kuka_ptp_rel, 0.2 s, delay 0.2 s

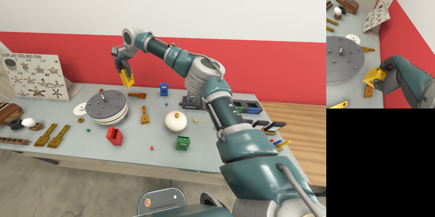R joints 92 7 -80 51 89 -63 -7, 701 110 1032, 0 0 -100, 64 77 0, 34, tips 15 21 124, 21 70 125, 4 70 125, -13 69 122, -28 66 109. Torso joints 662. Base. Head -9 50. Camera 131 -14 1379, 63 -10 -77, -16 -99 0

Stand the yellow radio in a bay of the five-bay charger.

PTP_REL {A1 2.12, A2 0.70, A3 0.43, A4 1.09, A5 -0.66, A6 -1.80, A7 3.57}
GRIP(19.6)
